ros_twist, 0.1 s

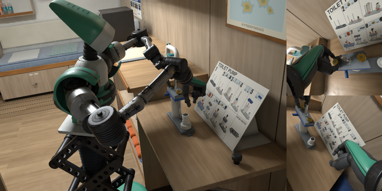R 490 -142 1043, 0 -1 -100, 65 76 -1, 10, tips 15 29 124, 15 65 125, 7 43 74, -10 40 66, -22 39 59. L 408 180 990, 0 -1 -100, -77 -64 0, 10, tips 14 -30 124, 16 -65 125, 7 -45 69, -10 -41 62, -21 -41 56. Base. Camera 434 -1132 1550, -13 90 -42, 99 9 -10

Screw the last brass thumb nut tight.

right_twist: {linear: {x: 0.000, y: 0.000, z: 0.000}, angular: {x: 0.00, y: 0.00, z: 0.00}}
right_gripper: {position: 0.010}
right_thumb: {thumb_x: 0.000, thumb_y: 0.000, thumb_z: 0.000}
right_index: {index_x: 0.000, index_y: 0.000, index_z: 0.000}
right_middle: {middle_x: 0.000, middle_y: 0.000, middle_z: 0.000}
right_ring: {ring_x: 0.000, ring_y: 0.000, ring_z: 0.000}
right_little: {little_x: 0.000, little_y: 0.000, little_z: 0.000}
left_twist: {linear: {x: 0.000, y: 0.000, z: 0.000}, angular: {x: 0.00, y: 0.00, z: 0.00}}
left_gripper: {position: 0.000}
left_thumb: {thumb_x: -0.019, thumb_y: -0.014, thumb_z: -0.006}
left_index: {index_x: 0.006, index_y: 0.010, index_z: 0.001}
left_middle: {middle_x: 0.000, middle_y: 0.000, middle_z: 0.000}
left_ring: {ring_x: 0.000, ring_y: 0.000, ring_z: 0.000}
left_little: {little_x: 0.000, little_y: 0.000, little_z: 0.000}
cmd_vel: {linear: {x: 0.000, y: 0.000}, angular: {z: 0.00}}
